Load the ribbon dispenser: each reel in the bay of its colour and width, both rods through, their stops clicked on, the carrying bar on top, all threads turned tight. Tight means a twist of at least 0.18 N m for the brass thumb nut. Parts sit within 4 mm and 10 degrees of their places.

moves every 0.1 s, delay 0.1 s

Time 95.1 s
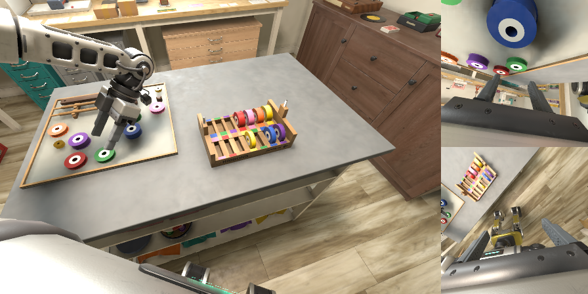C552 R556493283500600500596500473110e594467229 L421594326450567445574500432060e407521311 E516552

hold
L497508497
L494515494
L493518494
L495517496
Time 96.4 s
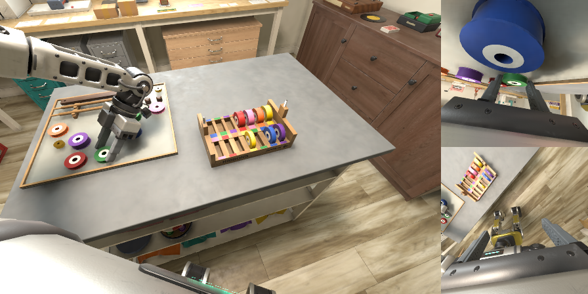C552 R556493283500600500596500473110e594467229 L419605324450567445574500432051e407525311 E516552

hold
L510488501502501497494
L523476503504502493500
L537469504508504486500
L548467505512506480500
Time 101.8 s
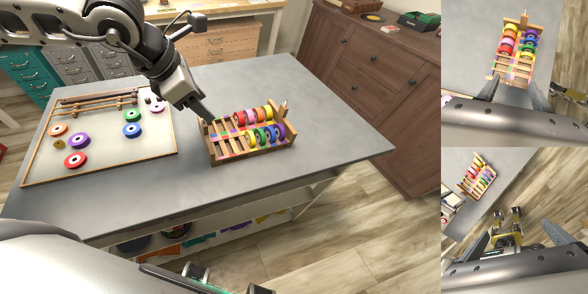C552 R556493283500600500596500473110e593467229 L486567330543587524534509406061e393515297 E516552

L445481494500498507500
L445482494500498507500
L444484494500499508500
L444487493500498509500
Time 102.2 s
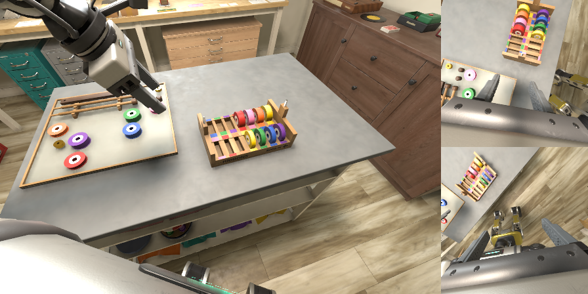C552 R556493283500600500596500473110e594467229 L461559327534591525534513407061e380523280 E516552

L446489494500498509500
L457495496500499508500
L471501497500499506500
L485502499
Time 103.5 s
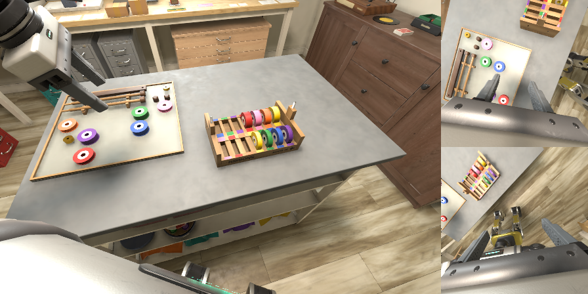C552 R556493283500600500596500473110e593467231 L442557325522594526535517408061e375530267 E516552

R499500500 L499500499 B501500555
B501500562
R499500501 B501500567
B501500572
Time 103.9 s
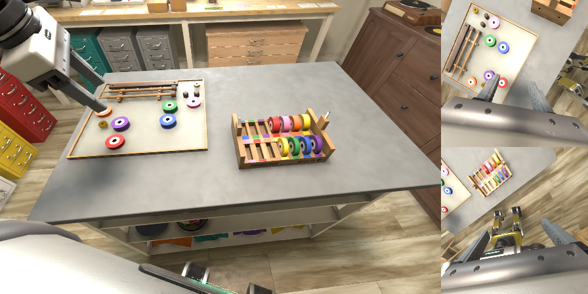C552 R556493283500600500596500473110e593467229 L441557325522594526535517408061e375530269 E516552

B501500575
L500500500500499500500 B501500577
B501500578
B501500577
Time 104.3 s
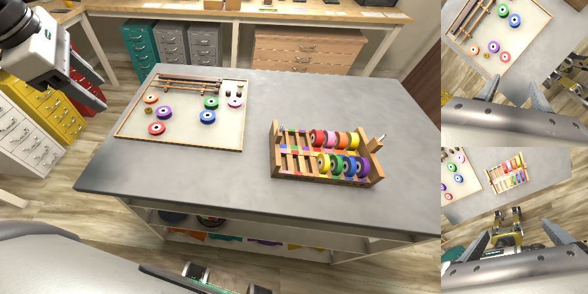C552 R556493283500600500596500473110e593467229 L441557325522594526536517408061e375530269 E516552

B500500575
B500500572
B501500567
B501500561
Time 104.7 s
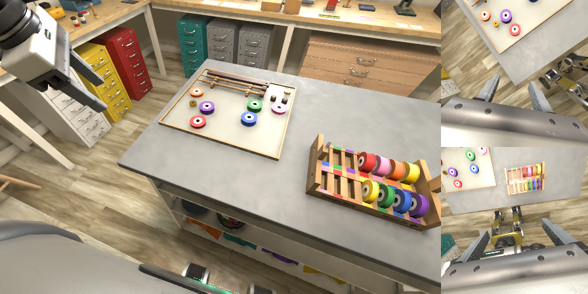C552 R556493283500600500596500473110e593467232 L441557325522594526536517408061e374530266 E516552

B501500554
B501500546
B500500538
R501500500 L501500501 B500500529
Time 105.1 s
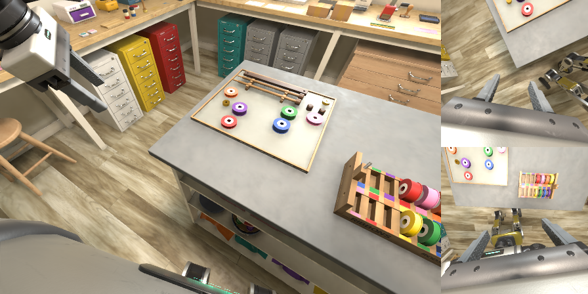C552 R556493283500600500596500473110e593467229 L441557325522594526536517408061e376530269 E516552

B500500519
L501501500500501500500 B500500509
R501500499 L501501500
hold
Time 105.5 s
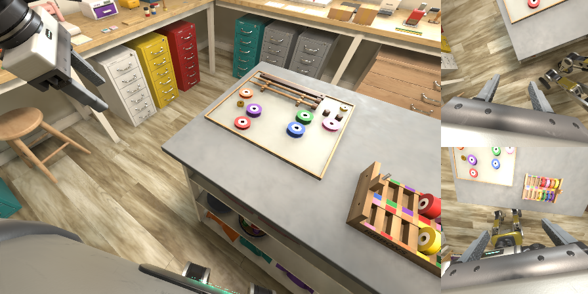C552 R556493283500600500596500473110e593467229 L442557325522594526535517408061e376530269 E516552

hold
hold
hold
E488500
E462500
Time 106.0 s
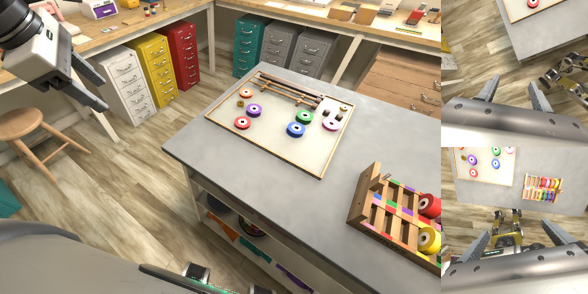C552 R556493283500600500596500473110e594467229 L442557325523594526535517408061e375530269 E516552

E430500
E407500
E403500
E421500
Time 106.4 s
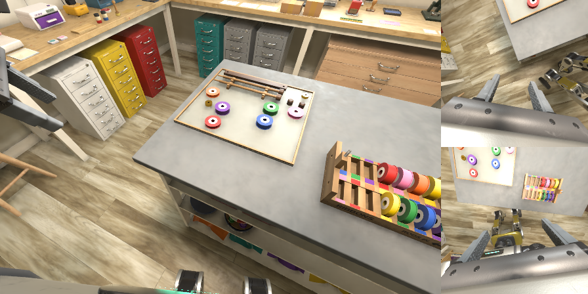C552 R542493295500600500600500497110e591467252 L421557308516594531556517419061e370530238 E502552

E452500
hold
hold
hold
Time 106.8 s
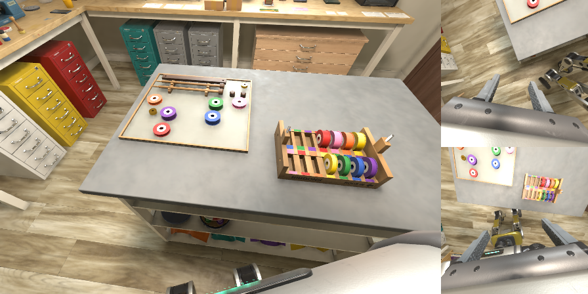C552 R523493304500600500597500524110e582467276 L403557283507594534576517437061e373530202 E486552

hold
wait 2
R499510505502504497500e498502506
R496521512504509493500e493502511
R492532520506515489500
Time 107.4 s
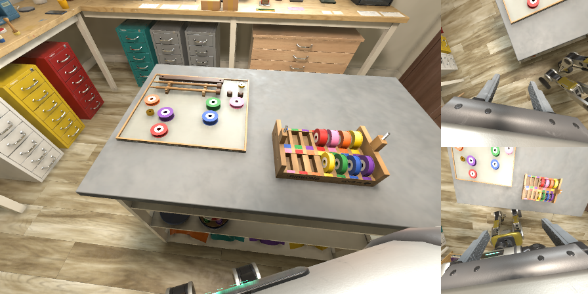C552 R522494305502600501597498522110e582468277 L402557283507594534576517438061e373530202 E486552

R489540526508519487500
R487544529510519486500
R486545530511519487500e461495511
R485545530513517488500e461502517
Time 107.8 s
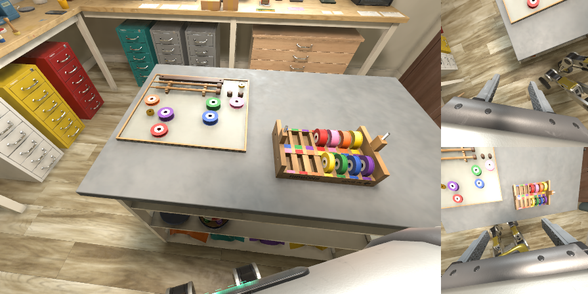C552 R517514317525596511597476491110e567466284 L402557283506594534576517438061e373530202 E486552

R485545529514515488500e460509522
R485546528514514490500e457510519
R485546527515513491460e454511515
R485546527516511491460e455518517
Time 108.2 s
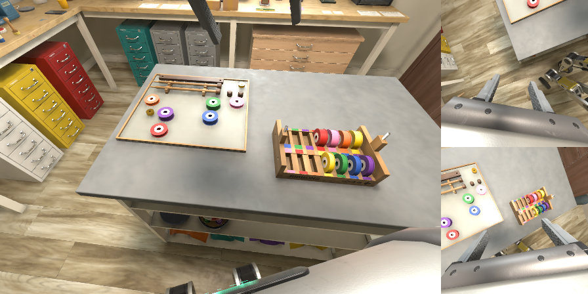C552 R511532328543588520587465466110e553469290 L403557283506594534576517438061e373530202 E486552

R485546527516509492468e459526522
R484546527517507494500e464534525
R483547526518506496500e468541526
R481547525518506498500e471546524
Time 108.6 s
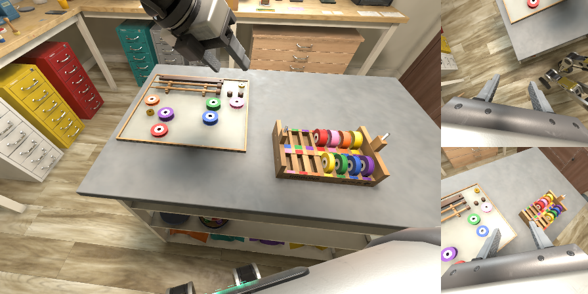C552 R503555342559573535575467443060e530485303 L402557283506594534576517438061e373530202 E486552

R479546525517506500500e473550521
R477545525517507503500e478556519
R476545524515508507500e482558515
R481544521511510509500e487555510
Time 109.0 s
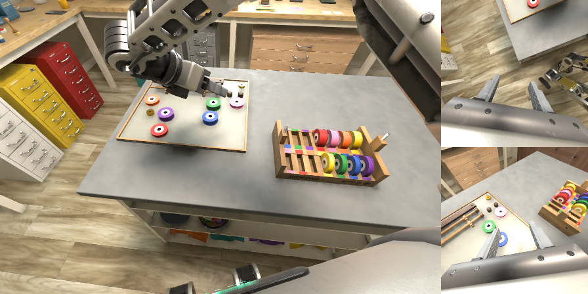C552 R493576353562564546568485429060e520510311 L403557283506594534576517438061e373530202 E486552

R487540517507511510500e491548506
R493532510504508507500e495534502
R498523505e499523501
R500512502e502512501
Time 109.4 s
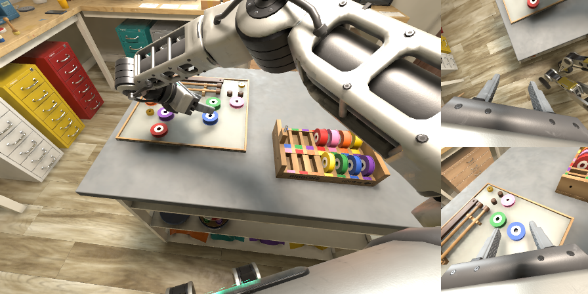C552 R488592358561566544559499419060e516526312 L403557283506594534576517438061e373530202 E486552

R501504500500500501500
hold
hold
R500500501
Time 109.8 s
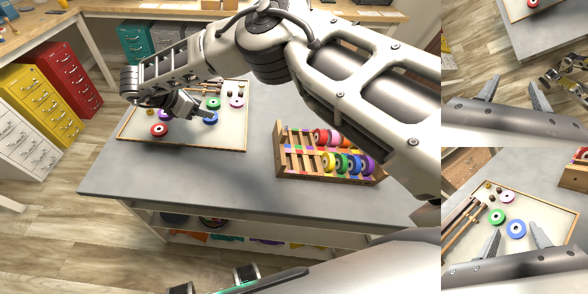C552 R488594358560567544559500419060e517527312 L403557283507594534576517438061e373530202 E486552

hold
hold
hold
R504508502
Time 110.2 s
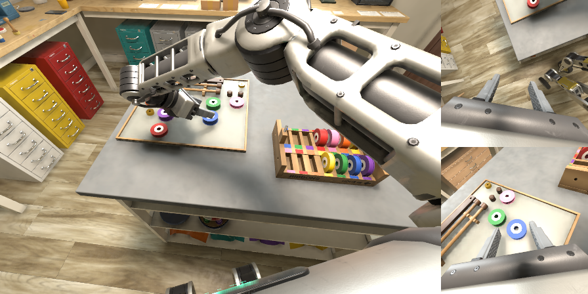C552 R488594359560567544559500419060e517527312 L403557283507594534576517438061e373530202 E486552

R508515505
R508518506
R505517504e501515501
R502515502e502517501
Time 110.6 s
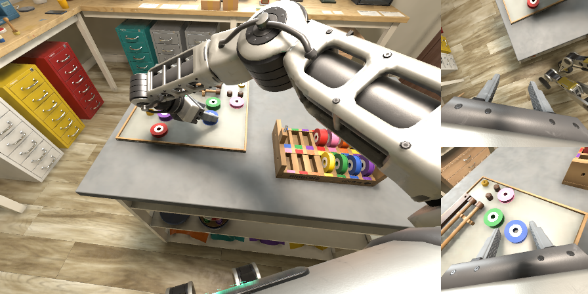C552 R491601361560567544559500419060e518532313 L402557283506594534576517438061e373530202 E486552

R501512500
R500507500
hold
hold
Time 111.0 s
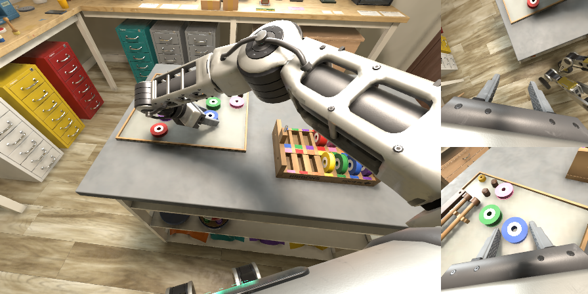C552 R491604361560567544559500419060e518535313 L403557283507594534576517438061e373530202 E486552

R500500500500500500487
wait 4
R500500500500500500495
hold
hold
R506487498500500500504
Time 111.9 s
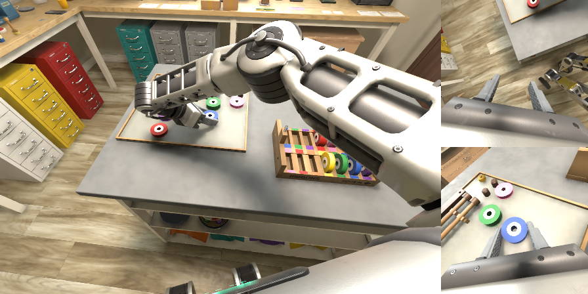C552 R491604361560567544559500419051e518535313 L403557283507594534576517438061e373530202 E486552

R514474495499500501500
R524466492497503507500
R532463487496506514500
R536462485494509521500
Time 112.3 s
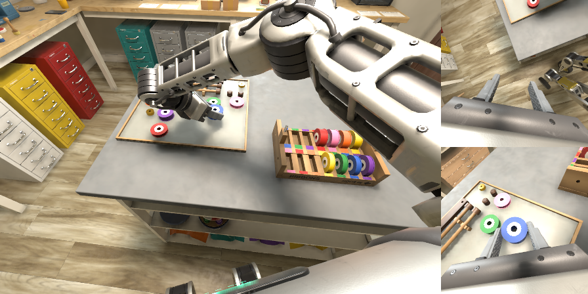C552 R499592358556572541557503418051e536520319 L403557283507594534576517438061e373530202 E486552

R537464483492511526500
R538467482492511528500
R540470482492511527500
R542473482492511528500
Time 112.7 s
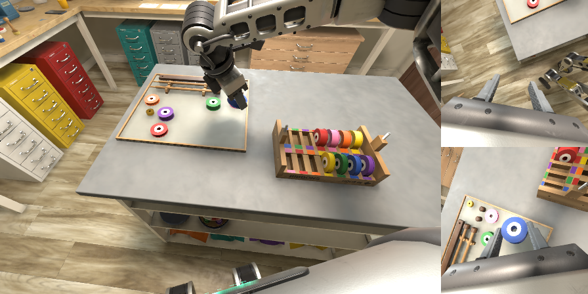C552 R516577351528592526541513410051e573511316 L402557283507594534576517438061e373530202 E486552

R543477481492511529500
R543485481491512531500
R541496482491512532500
R536511484491512532500
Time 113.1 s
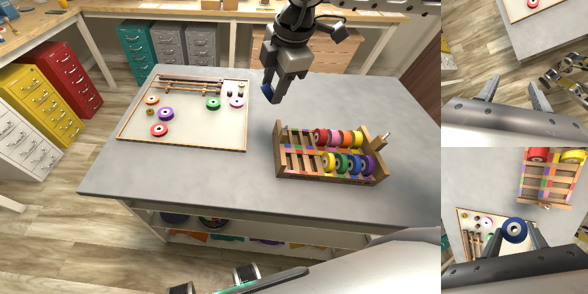C552 R534568342486598513518515403051e608519296 L402557283507594534576517438061e373530202 E486552

R529524487491512531500
R519537491492511529500
R511545494493509525500
R506540497495507518500
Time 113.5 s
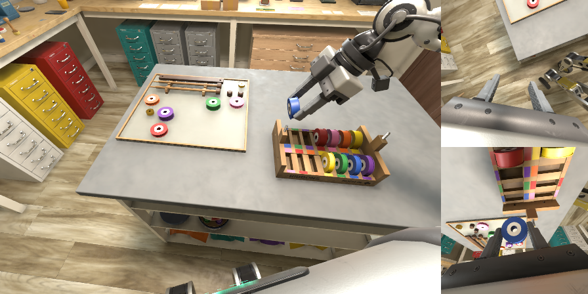C552 R545581337445583506496505400051e621530277 L402557283507594534576517438061e373530202 E486552

R502528500497505511500
R501515500499502505500
R500505500
R500500500500500500500
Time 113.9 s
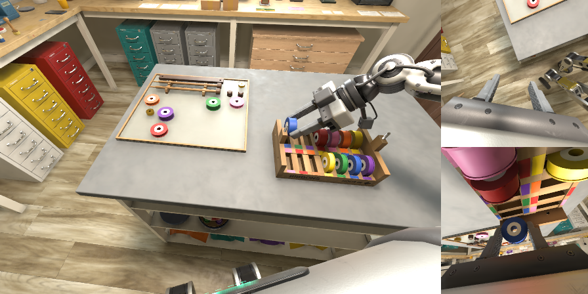C552 R546592337434574507490500401051e622531276 L402557283507594534576517438061e373530202 E486552

hold
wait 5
R500501501
R499503501
R499508500
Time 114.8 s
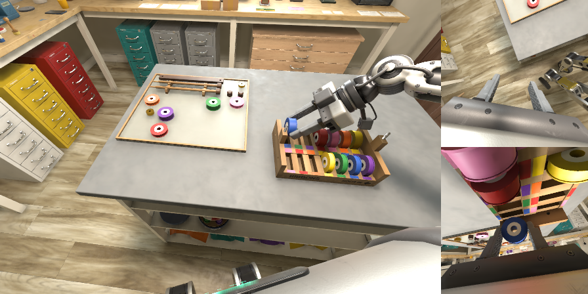C552 R546592337434574507490500401051e622531276 L403557283507594534576517438061e373530202 E486552

R500513500
R500515500
R500513500
R500508500
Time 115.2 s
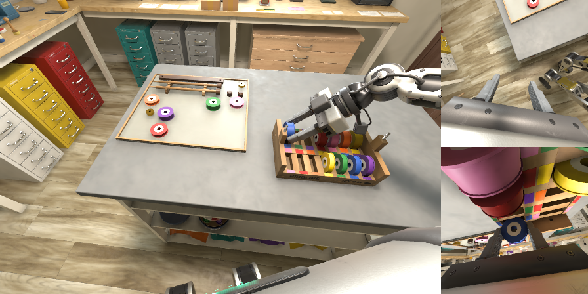C552 R546597337434574507490500401051e621532277 L403557283507594534576517438061e373530202 E486552

R500503500500500500510
R500500500500500500509
hold
hold
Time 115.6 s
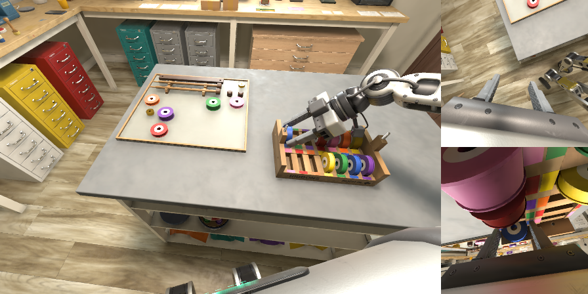C552 R546599337433574507490500401060e621532278 L403557283507594534576517438061e373530202 E486552

hold
hold
R500488500
R500474500500500499500
R499460501503497493500
